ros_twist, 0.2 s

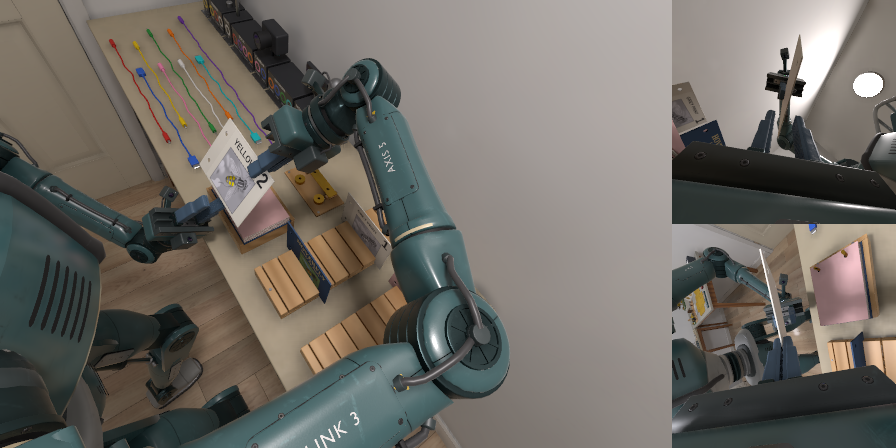R 387 50 251, -57 40 -72, 76 -9 -65, 1. L 316 98 161, 57 -41 71, -76 7 65, 26. Base. Camera 209 -249 665, 43 31 -85, 74 -65 14

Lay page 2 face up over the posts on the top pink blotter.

right_twist: {linear: {x: 0.000, y: 0.002, z: 0.000}, angular: {x: 0.00, y: 0.00, z: 0.00}}
right_gripper: {position: 0.000}
left_twist: {linear: {x: 0.052, y: -0.037, z: 0.074}, angular: {x: -0.02, y: -0.06, z: 0.00}}
left_gripper: {position: 0.026}
cmd_vel: {linear: {x: 0.000, y: 0.000}, angular: {z: 0.00}}
